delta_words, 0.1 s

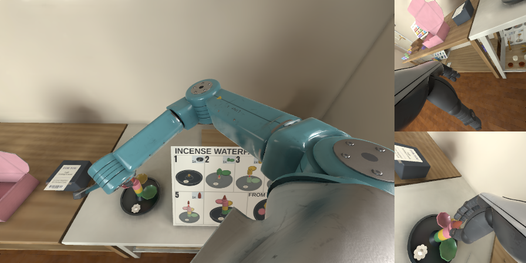R -235 478 283, -2 100 1, -28 -2 96, 23, tips 15 28 124, 24 65 125, 6 67 125. L -366 555 -160, 4 100 -4, 71 -6 -70, 96, tips 15 12 123, 21 -106 124, 4 -106 125. Base. Head -45 42. Camera 621, 0 67 75, 100 0 0

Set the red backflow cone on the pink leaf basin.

R up 3 open 3t500497500i500503500m500503500 L right 0 B500500500 E501500
